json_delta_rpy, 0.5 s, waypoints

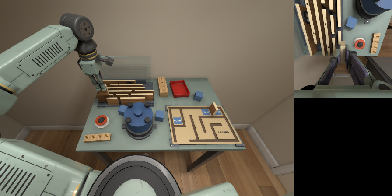R 673 95 173, 1 0 -100, -98 22 -1, 11. Base. Head -14 49. Camera 232 -19 543, 64 -16 -75, -24 -97 0

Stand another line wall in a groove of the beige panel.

{"arm": {"position": {"x": -102.0, "y": -166.6, "z": 45.1}, "rotation": {"roll": -0.3, "pitch": 0.2, "yaw": -0.5}, "grip": 0.00}, "base": {"forward": -0.2, "left": 0.0, "turn_left": 0.0}, "head": {"pan": 0.1, "tilt": 0.0}}
